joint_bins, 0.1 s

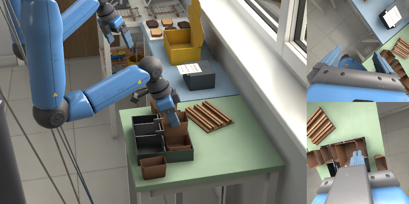R joints -7 -12 114 -5 -83 27, 432 -193 926, 33 -5 -94, -33 -94 -6, 2. L joints 12 -7 125 0 -97 -166, 438 291 1006, 34 7 -94, 42 -90 8, 94. Torso joints 803. Base. Camera -137 -1320 1816, 34 77 -54, 91 -42 -3

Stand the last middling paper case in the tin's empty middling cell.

110 124 131 123 126 145 9 128 128 128 128 128 128 255 128 128 128 128
